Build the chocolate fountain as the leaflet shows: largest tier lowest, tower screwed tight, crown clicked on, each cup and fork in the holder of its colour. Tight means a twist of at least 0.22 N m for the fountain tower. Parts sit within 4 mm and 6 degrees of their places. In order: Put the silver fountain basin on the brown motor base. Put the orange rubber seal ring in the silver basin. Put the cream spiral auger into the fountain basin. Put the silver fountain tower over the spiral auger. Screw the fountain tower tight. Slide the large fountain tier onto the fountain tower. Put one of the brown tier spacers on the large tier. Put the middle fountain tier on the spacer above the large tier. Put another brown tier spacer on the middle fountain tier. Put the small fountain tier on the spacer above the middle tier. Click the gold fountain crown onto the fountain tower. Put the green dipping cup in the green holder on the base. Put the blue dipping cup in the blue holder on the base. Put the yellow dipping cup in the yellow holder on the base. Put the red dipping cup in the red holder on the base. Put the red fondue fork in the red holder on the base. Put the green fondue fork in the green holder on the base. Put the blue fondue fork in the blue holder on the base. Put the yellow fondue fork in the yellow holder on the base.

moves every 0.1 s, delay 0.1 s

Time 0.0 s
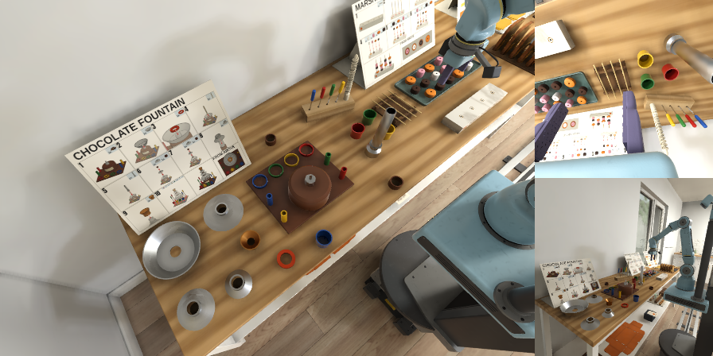C560 R615632397500600500417500444072e647538335

hold
B500500503
B500500510
B500500519
B500500529
B500500538
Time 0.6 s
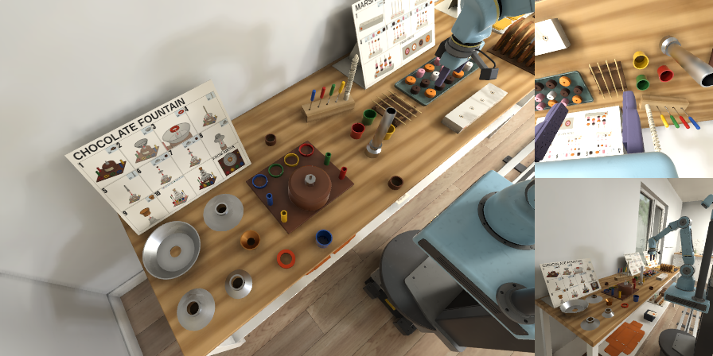C560 R611632395500600500419500441072e646538335

B500500547
B500500555
B500500562
B500500568
B500500572
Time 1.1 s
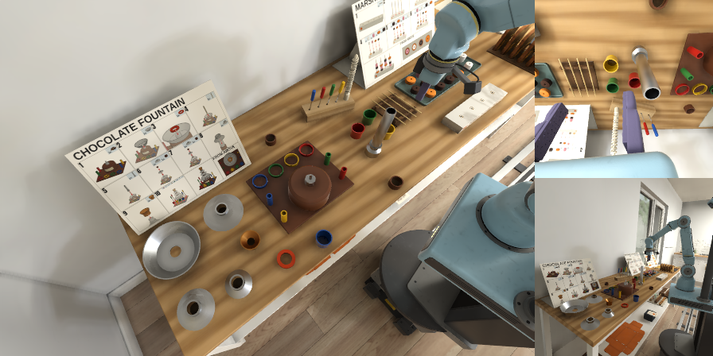C560 R594632382500600500433500426072e641538331

B500500576
B500500578
B500500581
B500500580
B500500581
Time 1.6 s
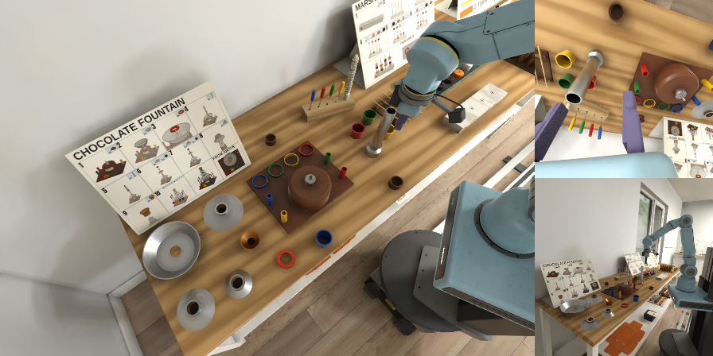C560 R575632358500600500457500410072e634538322

B500500577
B500500575
B500500570
B500500565
B500500559
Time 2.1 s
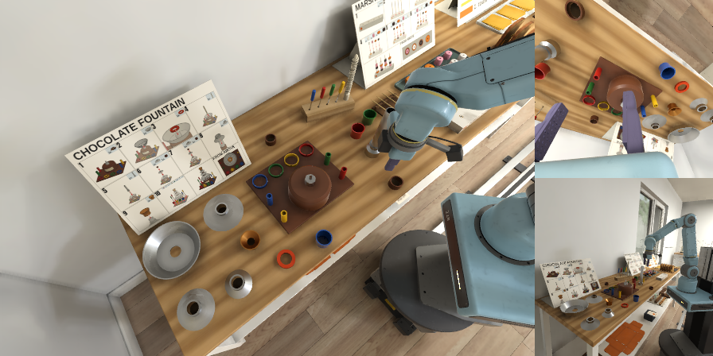C560 R563632330500600500484500401072e631538312

B500500551
B500500542
B500500533
B500500524
B500500515
